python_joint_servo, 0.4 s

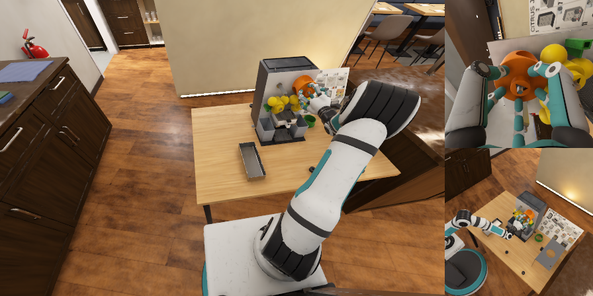R joints 44 38 101 128 62 92, 701 -380 329, 100 0 1, 0 87 -49, 64, tips 0 -40 146, 37 -12 146, 24 33 146, -24 32 146, -32 -10 146. Torso joints 603. Base. Head -9 52. Camera 15 173 823, 61 -9 -78, -15 -99 0
arm.servo_j([0.774, 0.660, 1.758, 2.228, 1.088, 1.607])
arm.gripper.move(0.064)
arm.move_thumb(0.000, -0.040, 0.146)
arm.move_index(0.037, -0.012, 0.146)
arm.move_middle(0.024, 0.033, 0.146)
arm.move_ring(-0.024, 0.032, 0.146)
arm.move_little(-0.032, -0.010, 0.146)
torso.move(0.603)
base.move(0.000, 0.000, 0.000)
head.move(-0.150, 0.900)

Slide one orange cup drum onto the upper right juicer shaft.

arm.servo_j([0.773, 0.662, 1.757, 2.230, 1.088, 1.604])
arm.gripper.move(0.058)
arm.move_thumb(0.000, -0.035, 0.147)
arm.move_index(0.034, -0.011, 0.147)
arm.move_middle(0.022, 0.030, 0.147)
arm.move_ring(-0.022, 0.030, 0.147)
arm.move_little(-0.034, -0.011, 0.147)
